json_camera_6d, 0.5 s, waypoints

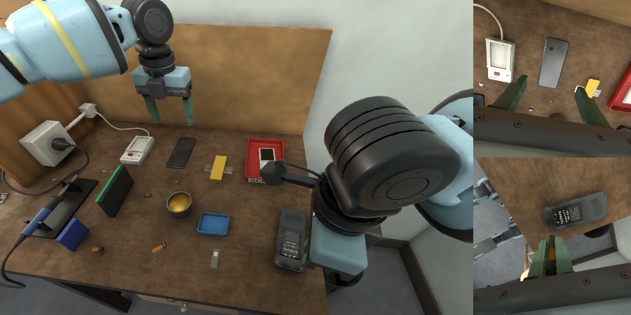R 115 144 315, -1 71 70, 32 -67 68, 12. L -158 -97 513, 0 71 70, 99 9 -9, 76. Base. Head 8 45. Camera 411, 0 -71 -71
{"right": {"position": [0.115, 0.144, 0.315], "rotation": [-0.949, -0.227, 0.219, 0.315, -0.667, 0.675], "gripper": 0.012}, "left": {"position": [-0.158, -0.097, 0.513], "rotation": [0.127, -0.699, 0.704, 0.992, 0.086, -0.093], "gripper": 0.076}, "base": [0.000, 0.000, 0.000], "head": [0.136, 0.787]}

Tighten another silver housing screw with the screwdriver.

{"right": {"position": [0.117, 0.151, 0.321], "rotation": [-0.536, -0.599, 0.595, 0.844, -0.374, 0.385], "gripper": 0.000}, "left": {"position": [-0.157, -0.097, 0.513], "rotation": [0.127, -0.699, 0.704, 0.992, 0.087, -0.093], "gripper": 0.076}, "base": [0.000, 0.000, 0.000], "head": [0.137, 0.787]}
